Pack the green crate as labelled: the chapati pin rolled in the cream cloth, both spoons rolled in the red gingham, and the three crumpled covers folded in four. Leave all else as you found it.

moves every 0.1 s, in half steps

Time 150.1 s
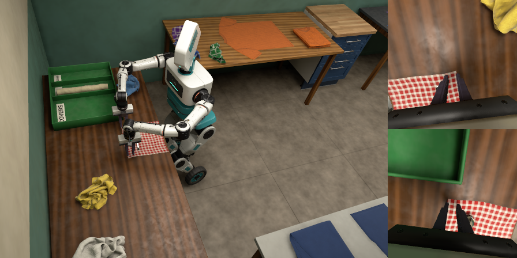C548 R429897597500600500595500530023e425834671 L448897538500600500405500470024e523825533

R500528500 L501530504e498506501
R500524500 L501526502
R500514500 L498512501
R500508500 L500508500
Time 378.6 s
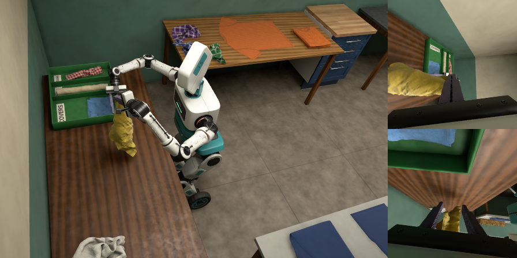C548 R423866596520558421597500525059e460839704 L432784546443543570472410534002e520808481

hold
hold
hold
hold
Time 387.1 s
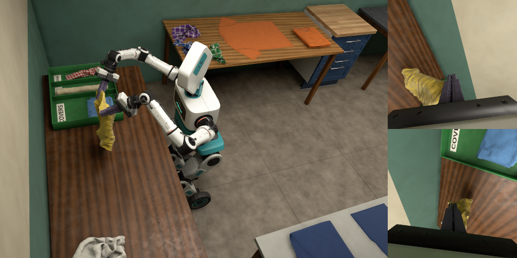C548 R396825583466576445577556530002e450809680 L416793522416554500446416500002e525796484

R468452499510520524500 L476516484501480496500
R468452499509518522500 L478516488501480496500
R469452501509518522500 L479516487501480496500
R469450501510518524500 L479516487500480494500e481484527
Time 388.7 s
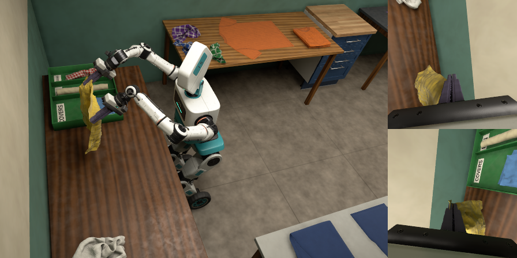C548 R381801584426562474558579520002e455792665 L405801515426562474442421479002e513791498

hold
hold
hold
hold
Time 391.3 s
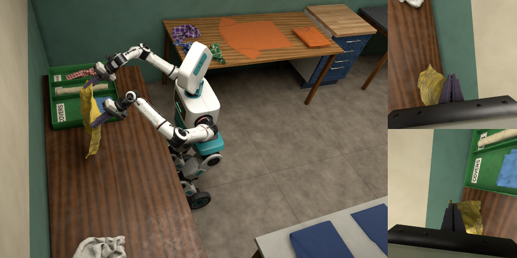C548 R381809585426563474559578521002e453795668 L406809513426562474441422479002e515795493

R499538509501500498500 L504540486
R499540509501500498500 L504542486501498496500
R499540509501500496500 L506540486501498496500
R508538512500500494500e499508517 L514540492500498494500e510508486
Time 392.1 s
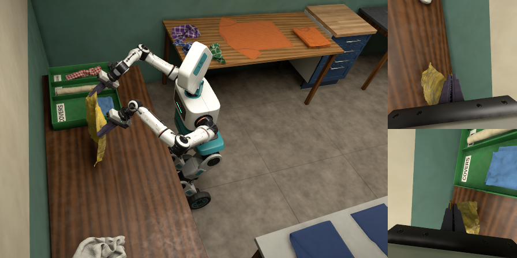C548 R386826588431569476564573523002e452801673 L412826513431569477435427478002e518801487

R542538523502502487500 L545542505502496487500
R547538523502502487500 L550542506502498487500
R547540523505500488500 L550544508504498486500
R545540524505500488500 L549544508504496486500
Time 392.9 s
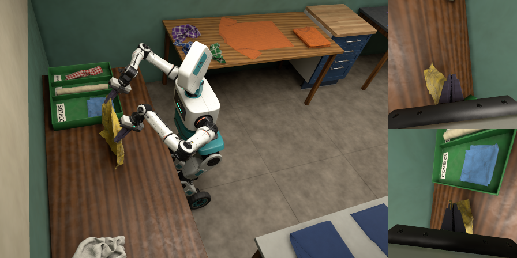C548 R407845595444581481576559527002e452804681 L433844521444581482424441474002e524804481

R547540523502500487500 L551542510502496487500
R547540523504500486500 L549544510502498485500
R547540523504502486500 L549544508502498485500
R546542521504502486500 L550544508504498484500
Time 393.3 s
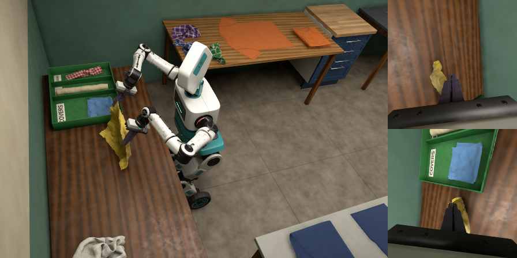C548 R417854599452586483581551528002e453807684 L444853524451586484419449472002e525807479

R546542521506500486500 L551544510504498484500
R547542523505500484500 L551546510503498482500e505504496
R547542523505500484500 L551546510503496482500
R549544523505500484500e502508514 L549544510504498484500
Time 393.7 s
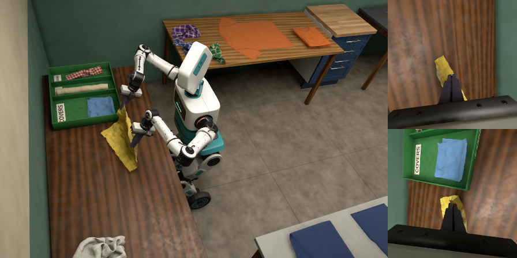C548 R428863602461591487586541530002e452809686 L454863528461591488414459470002e527809477

R548542521504500484500 L551546510503498482500
R546540521504500484500 L551546510501498483500
R547542523505500484500 L550546512501498483500
R547544523505500484500 L549546510503498482500
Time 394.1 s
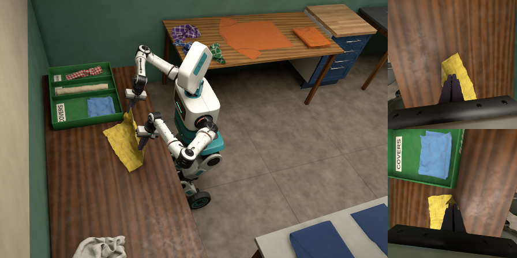C548 R438873606471595490590531532002e452812688 L465872532471595491410470469002e527812476

R546542521505500484500 L551546510503498482500
R548542521505500484500 L551544510504498484500
R546542521505500484500 L549544510502500485500
R541536519504500486500 L544538507502500485500
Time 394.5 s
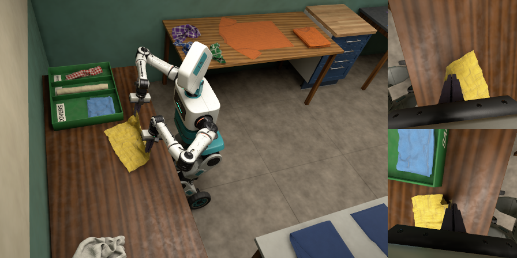C548 R449882610482598494592519533002e452816688 L475882535481598495407481468002e528816475

R534528517502502487500e504506505 L538530507502498485500
R532524517504502486500 L535528506502498487500e497504503
R530522516505500488500 L535528506500500487500
R530524516503500489500 L535526504500500487500
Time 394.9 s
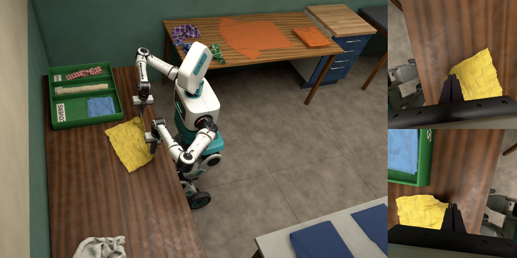C548 R456888612490599497594510533002e451817688 L483888538490599498406490467002e528818474

R532526515503500489500 L535526504502500487500
R532524517503500489500 L535528506502500487500
R530522516503500489500 L533526505500500487500
R518514511 L521516502
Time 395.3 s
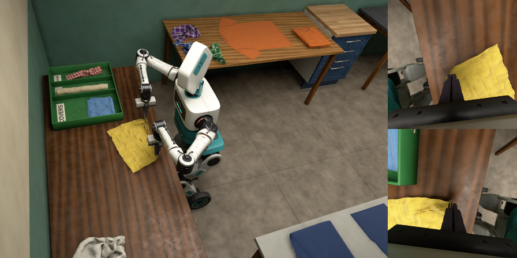C548 R463894615498600499594502533002e451820689 L490893540498600501406498467002e527821474

R504504505501500496500
hold
R499498504 L502502493
R499500504 L502504493497498497500
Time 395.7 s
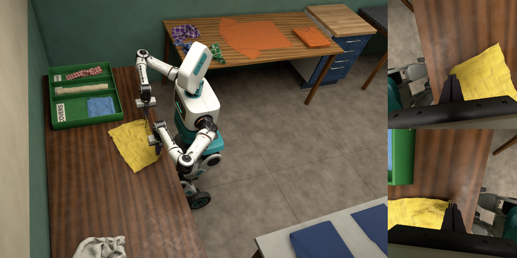C548 R464895615500600500594500533002e451821689 L491894540499600501406499467002e527821474

R499506504501500498500 L503510497498498494500
R501514504503500495500 L505518503500500492500
R502516501502500493500 L506520505500500492500
R502514501500500494500 L503518503500500492512
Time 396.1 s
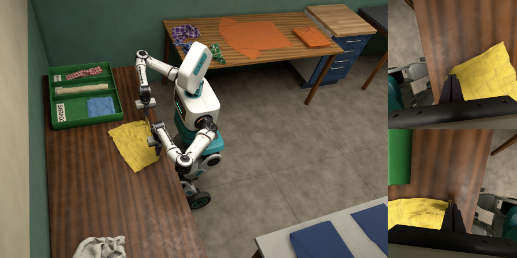C548 R465897615503600502594497533002e450822688 L491897541503600502406504467002e525823475

R501508502501500496500 L505514503
L509508501499500496526
L515502500500500494500
L518496499500500494532
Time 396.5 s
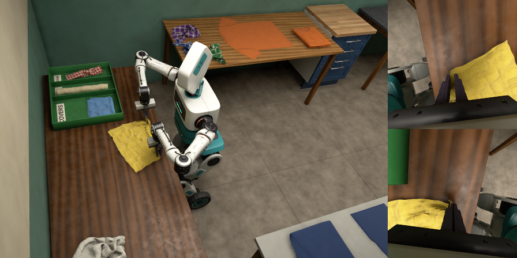C548 R465898615504600502594495533002e450823688 L493899542507600503406507467023e525824475

L512482498
L506468498500500500506
R500500500 L504464499
L503464495500500500503e510476499
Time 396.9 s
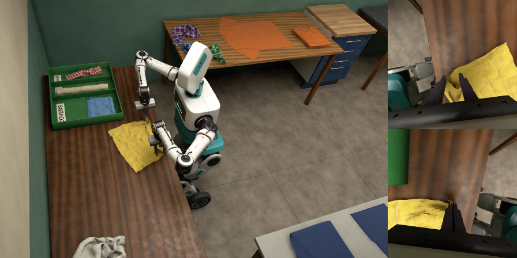C548 R465898615504600502594495533002e450823688 L495893542508600503406508467040e526821474

L494456487
L485448477498500501504
L482444474499500502500
L482444474499500502503
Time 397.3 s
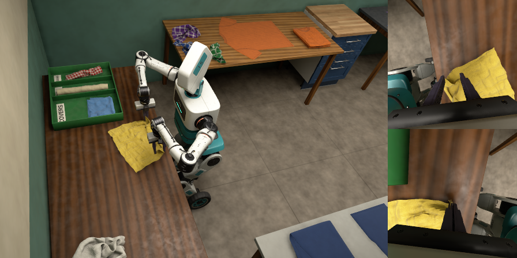C548 R465898616505600502594495533002e450823688 L493882538506600502406507467047e530816473

L484446474499500502500
L482450476
L489468485
hold
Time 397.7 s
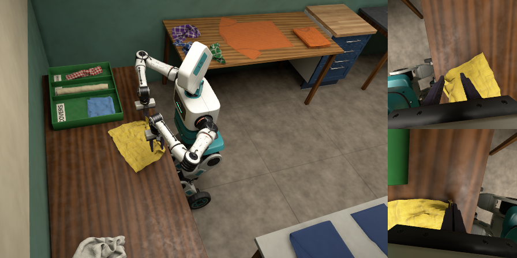C548 R465898616504600502594495533002e450823688 L489872533505600502406506467050e532813473

hold
hold
hold
R503504503501500498512
R508508506501500496526
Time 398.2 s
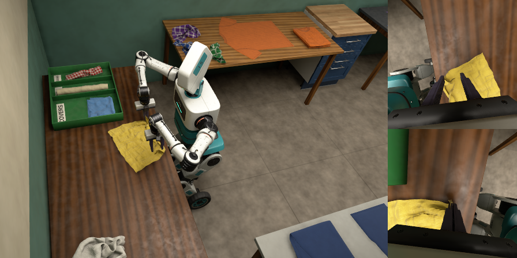C548 R465899616506600502594494533002e450823688 L489872533505600502406506467050e532813473

R516506510502500493500
R519498513502500493527
R514482510
R506468505500500500509
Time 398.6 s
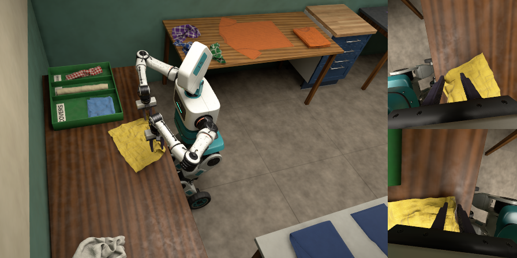C548 R468897618509600503594491533030e451823690 L489872533505600502406506467050e532813473

R501464502
R500466500
R500478500
hold
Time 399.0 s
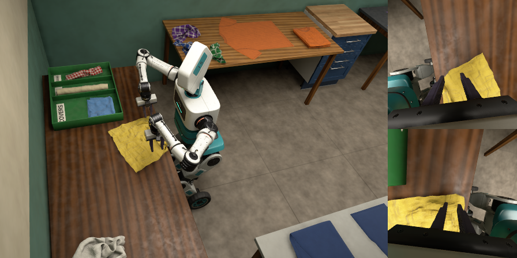C548 R468891618508600503594491533030e452820690 L489872533505600502406506467050e532813473

hold
hold
hold
R470494484499494502500e496490489 L497514505499492502496
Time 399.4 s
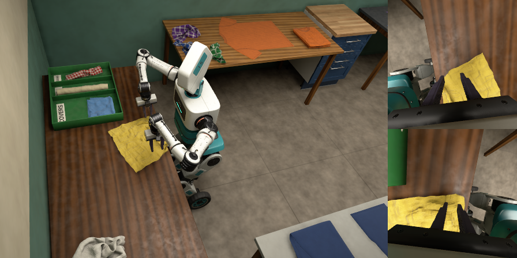C548 R468891618508600503594491534030e452820690 L489872533505600502406505466050e532813473

R440488468497486505503 L497526509497484503492
R432486462497482505500 L497532511499480502500
R433488464497482505500 L495530512499480504488e496500501
R433486464496484507500 L497530511499480504500
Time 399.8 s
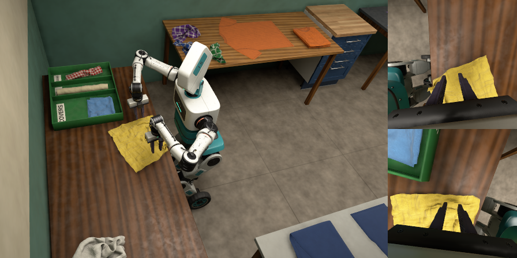C548 R452887610505600502589495546033e449819684 L488879535502600501412502452038e531814474

R433486464496484507500 L497530511499480502496
R433486464498484507500 L497530511499480502500
R438488467497484505500e492490467 L497528509499482502500
R463492480497490505500e497492482 L497518505501488502500
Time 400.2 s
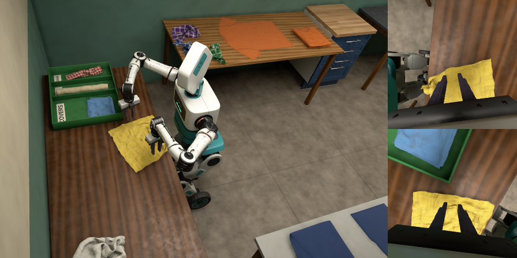C548 R439884602501600500583499556033e447818677 L488885537501600500420500440034e528816474

R488498493
L501498502500500500500
hold
L500500500
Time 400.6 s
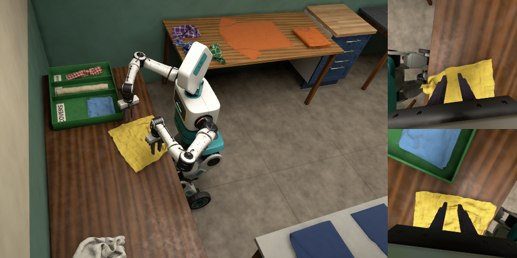C548 R438885602500600500583500556033e447818677 L488885538500600500421500439034e528816474

R502504501500500500503 L502504499
R508522506 L503522503
R512544511500498500500 L506542506500502500503
R514554512 L507550508
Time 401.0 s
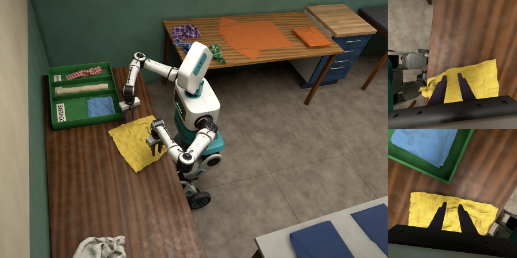C548 R440891604500600500582500557036e447820678 L489892539500600500420500440034e527818474

R516552510499498498500 L507548508500502500500
R509546508 L504544505
R501538504 L501538502
R500524500 L500524500
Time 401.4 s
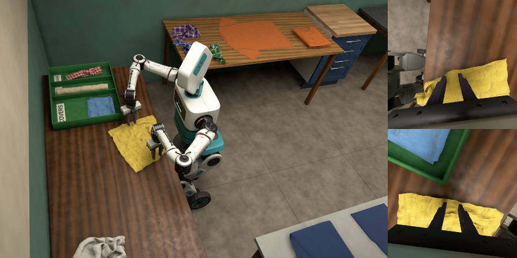C548 R442901605500600500582500558036e447825680 L489901540501600500420500441037e525823475

R500514500 L499514498
R500512500 L500512500e501498498
R500510500 L500510500
R500506500 L500504500500500500497
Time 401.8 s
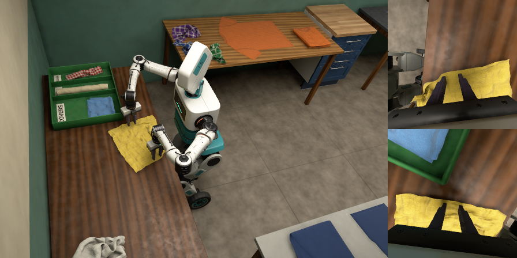C548 R442902605500600500582500558036e447827680 L489903540500600500420500440037e525823475

hold
hold
L500504500500500500496
hold
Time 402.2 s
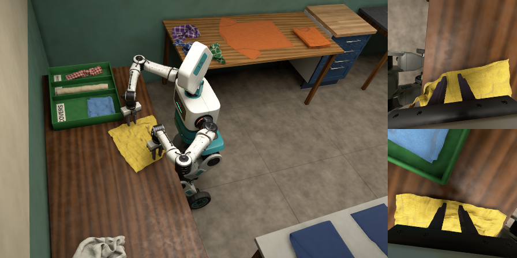C548 R442902605500600500582500558036e447827680 L489903540500600500420500440033e525823475

L500504500500500500503
hold
hold
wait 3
R500506500500500500494 L500504500500500500494
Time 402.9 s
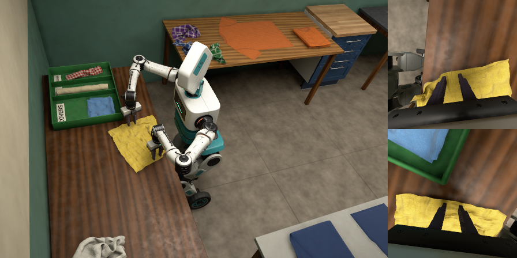C548 R442902605500600500582500558036e447827680 L489903540500600500420500440036e525823475

hold
hold
hold
hold
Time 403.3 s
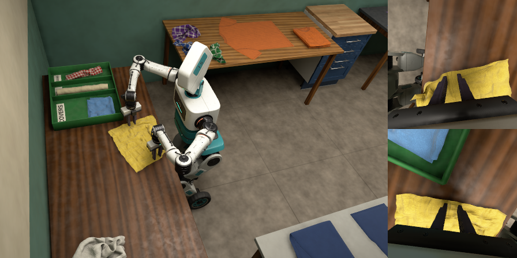C548 R441902605500600500582501558030e447827680 L490903540500600500420500440030e525823475

hold
R500506500500500500496 L500504500500500500496
hold
hold
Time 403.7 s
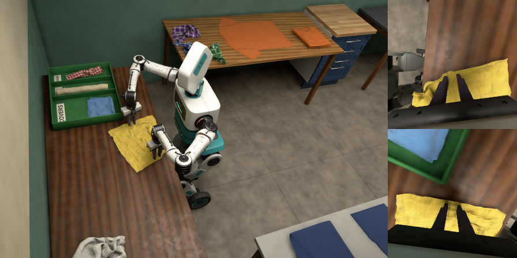C548 R441902605499600500582501558026e447827679 L490903540500600500420500440026e525823475

hold
R502506499499500498495 L499504498500500500495
hold
hold
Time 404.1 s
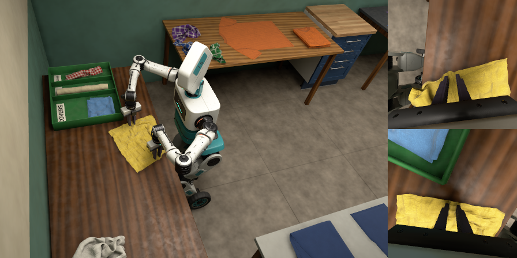C548 R441902605500600500582500558021e447827679 L490903540500600500420500440022e525823475

hold
R500506500500500500496 L500504500500500500495
hold
hold
hold
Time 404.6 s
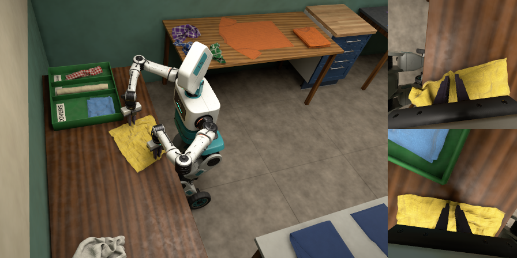C548 R441902605499600500582501558017e447827679 L490903540500600500420500440017e525823475

R500506500500500500495 L500504500500500500495
hold
hold
hold
R500506500499500498496 L498504499500500500497
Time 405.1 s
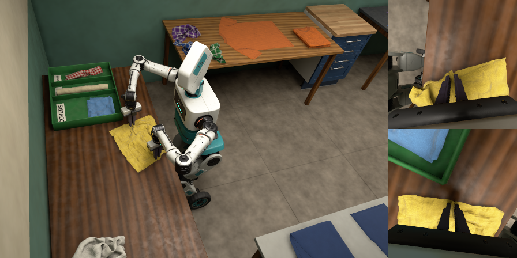C548 R441902605499600500582501558013e447827679 L490903540500600500420500440012e525823475

L498504499500500500497
hold
L500504500
R501506502500500500497 L500504500500500500497
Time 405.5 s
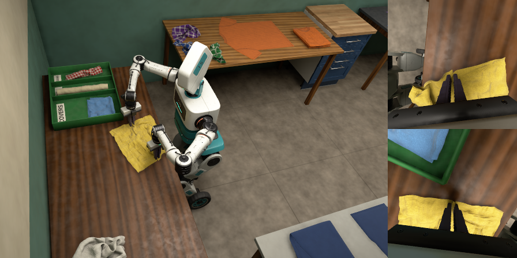C548 R441902605500600500582501558002e447827679 L489903540500600500420500440002e525823475

hold
R501506502502500499505 L500504500500500500505
hold
R500506500500500500495 L500504500500500500495
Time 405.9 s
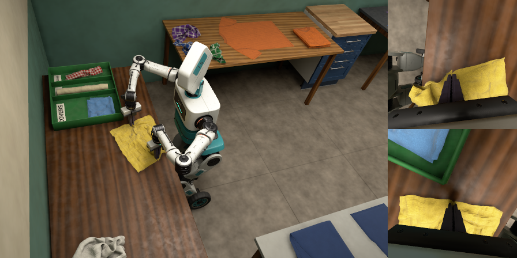C548 R441902605499600500582500558002e446827679 L489903540500600500420500440004e525823475

hold
hold
R502506501
hold
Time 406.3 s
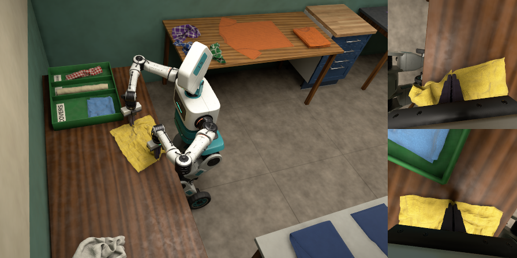C548 R441902605499600500582501558002e447827679 L489903540500600500420499440002e525823475

hold
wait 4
R498486499500498500500e501484498 L497484497
R495468497498498501500 L493464496499502502500
R492456494497498503500 L493454496497502503500
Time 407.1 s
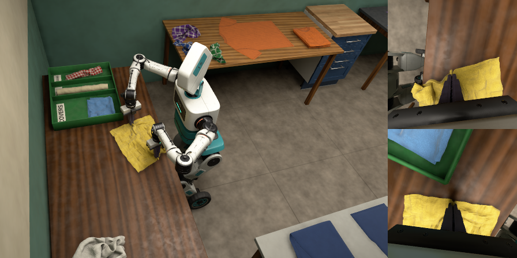C548 R441898604498600499581502559002e447824680 L488898539498600499419498441002e526822475

R492454494497498503500 L494454495497500503500
R492454494497500503500 L492456494497498503500
R489454493497500505500 L489454493497500503500
R478450488497500505500 L481450487495500506500
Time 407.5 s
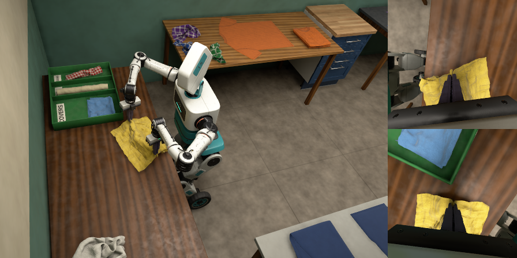C548 R438887603495600497580506559002e448820680 L486887537495600496419494441002e527817475

R466444479496500507500 L469444482494498508500e504468505
R461442476494498508500 L464442478494498508500e506466505
R461442476492498509500 L466444477494500508500
R461444476492498509500 L466444477494500508500
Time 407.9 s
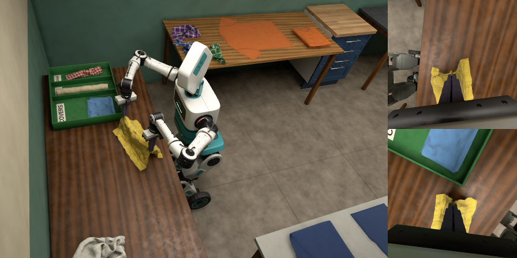C548 R430874598490599492579513559002e448815678 L479874533489599492421487441002e528811476

R461442474495500510500 L464442478492498509500
R461442476495500510500 L464442478492498509500
R461446476494498508500 L464444478494500508500
R458460473494498508500e500484479 L461460474496500507500
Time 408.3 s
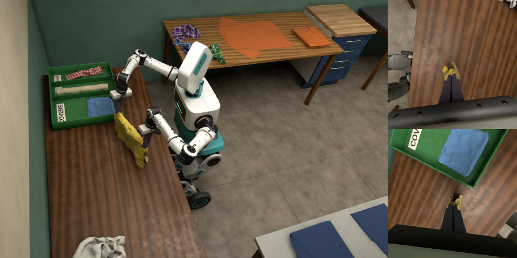C548 R421862592484598488578520559002e448811673 L471862528484598488422480441002e528806478

R453476470496500507500e498488473 L458478471495498506500
R451484469495500506500e498492471 L455484470495498506500
R451486471495498506500 L454484472494498506500
R453484470496498507500 L456484474494498506500
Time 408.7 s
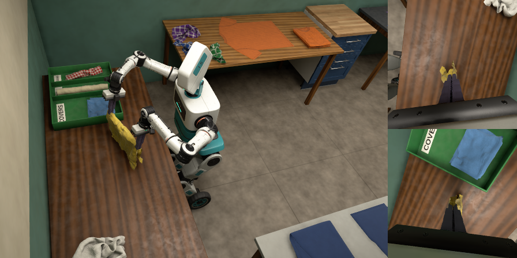C548 R410858586480597485576525560002e447809667 L461858521480597484424475440002e526805479

R453484470496498507500 L456484472496500507500e494494506
R451484469495498506500 L456484472496500507500e495492506
R451484469494500506500 L456482472495498506500e490492509
R453484470494500506500 L456482472495498506500
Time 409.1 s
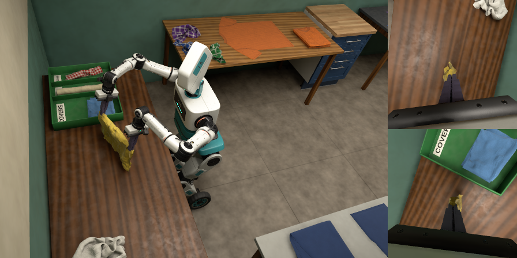C548 R400854579476595481575530559002e447808659 L451854515477595481425470441002e524804481

R453482470496498507500 L456484472495498506500
R453482468496498507500 L456484472495498506500
R453482468495500506500 L456484472495500506500
R451482471495500506500 L456484472496500507500
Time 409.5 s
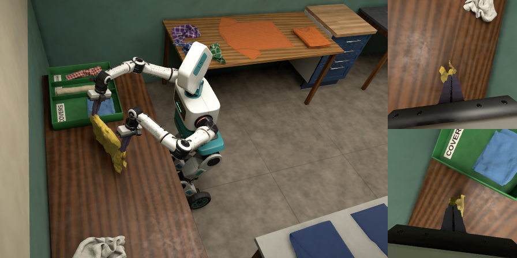C548 R389850572473594478573535559002e447808649 L441850508473594478427465441002e521803483

R456484472496498507500 L458484473496498507500
R474492483 L474490485
R491498497 L493496496
hold
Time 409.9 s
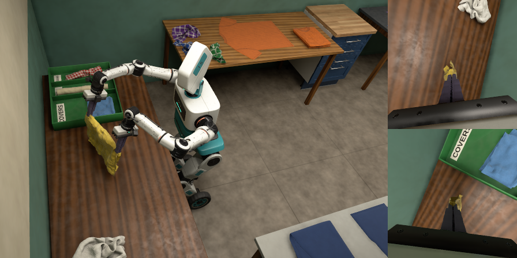C548 R384849569471593477572537559002e448808642 L436848506471593476428463441002e519803485

hold
hold
hold
hold
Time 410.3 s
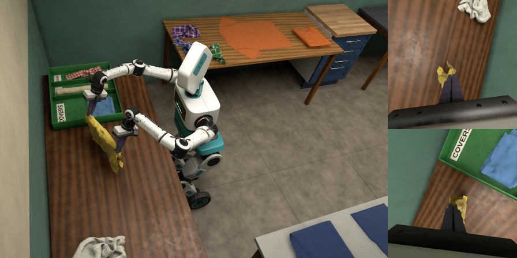C548 R384849569471593477572537559002e448808642 L436848506471593476428463441002e519803485

hold
hold
hold
hold
